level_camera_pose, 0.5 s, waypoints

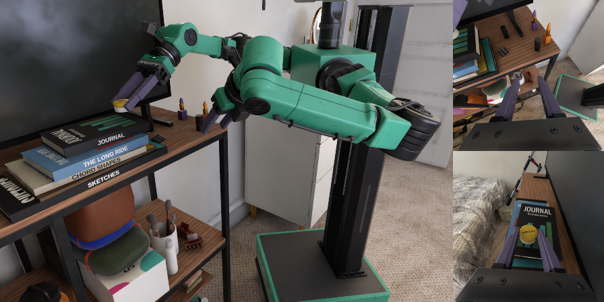R -232 191 663, -53 53 -66, -78 0 62, 37. L -32 247 658, -39 70 60, 84 0 54, 39. Camera 1219, -1 43 90, 100 2 0
R442548416447553434422500562037 L492562414461570560584500554039

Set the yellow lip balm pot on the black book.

R442551416447553434422500562030 L492562415461570560583500555039
